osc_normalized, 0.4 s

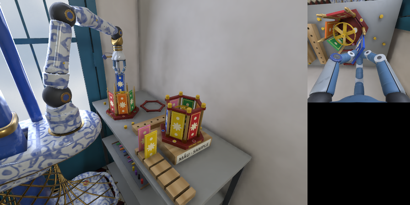R 441 181 255, -2 -6 -100, 53 84 -6, 1, tips 0 -11 147, 6 5 145, -5 5 145. Base. Camera 55 -745 542, 52 72 -46, 81 -58 2

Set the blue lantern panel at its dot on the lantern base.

[0.016, 0.022, -0.377, 0.001, 0.012, 0.240, 0.94, 0.000, 0.000, 0.000, 0.000, 0.000, 0.000, 0.000, 0.000, 0.000, 0.000, 0.000, 0.000]
